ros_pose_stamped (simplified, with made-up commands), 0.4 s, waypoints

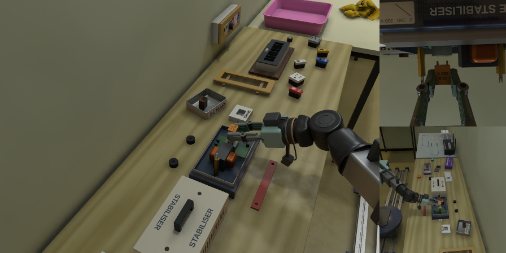R 662 -464 97, 92 1 -39, -1 100 0, 26. Camera 488 101 639, 37 -65 -67, -88 -47 -3
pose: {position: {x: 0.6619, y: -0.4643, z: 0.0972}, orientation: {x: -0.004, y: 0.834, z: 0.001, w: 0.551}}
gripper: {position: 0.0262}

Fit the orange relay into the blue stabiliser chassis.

pose: {position: {x: 0.6621, y: -0.4644, z: 0.0919}, orientation: {x: -0.004, y: 0.834, z: 0.001, w: 0.552}}
gripper: {position: 0.0004}
